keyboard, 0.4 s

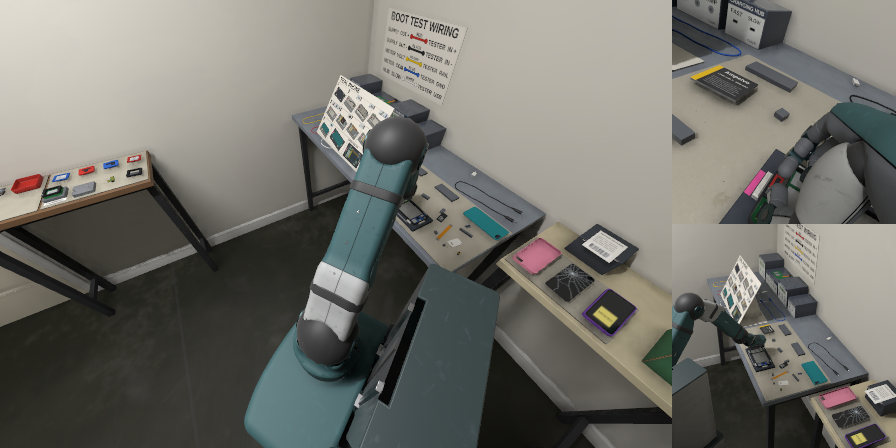R 249 663 698, -20 92 33, 81 -4 59, 3, tips 18 32 106, 19 55 108, 7 44 68. Base. Head -59 50. Camera 1540, 0 77 64, 100 0 0

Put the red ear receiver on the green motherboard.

> f5 x2
